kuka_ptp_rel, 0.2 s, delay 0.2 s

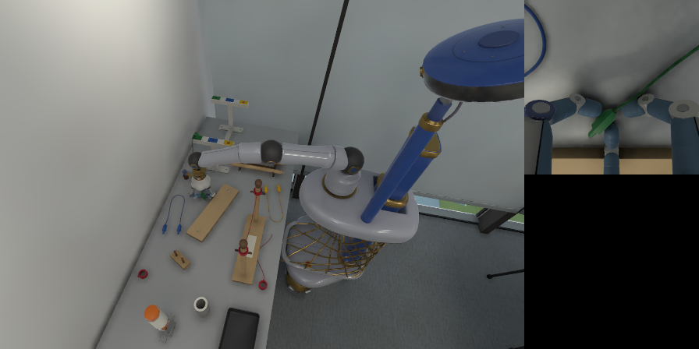R joints -19 74 -23 46 24 64 138, 684 112 -1, 0 0 -100, -73 -68 0, 26, tips 0 -21 133, 19 11 133, -18 10 132. Torso joints 539. Base. Camera 308 847 1175, 8 -62 -78, -98 -19 5

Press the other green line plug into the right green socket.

PTP_REL {A1 0.02, A2 0.04, A3 0.00, A4 -0.07, A5 0.00, A6 0.03, A7 0.01}
GRIP(17.8)
SET_thumb({thumb_x 0.0, thumb_y -2.8, thumb_z 0.0})
SET_index({index_x -2.0, index_y -1.6, index_z 0.0})
